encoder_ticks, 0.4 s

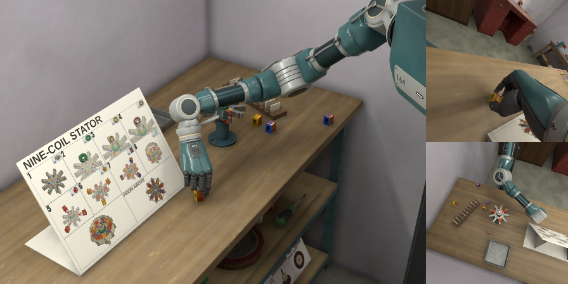R joints 32 34 -27 69 78 -84 -84, 533 -213 833, 0 -1 -100, 0 100 -1, 11, tips 15 28 124, 15 64 126, 6 43 74, -10 41 66, -22 40 59. Torso joints 784. Base. Camera 895 1049 1858, -25 -80 -55, -95 30 -1
2414,2437,1735,2830,2936,1096,1098,11,15,28,124,15,64,126,6,43,74,-10,41,66,-22,40,59,784,0,0,2048

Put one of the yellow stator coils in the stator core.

2414,2437,1735,2830,2936,1096,1098,0,16,42,120,17,50,121,6,43,71,-10,41,63,-21,40,57,784,0,0,2048
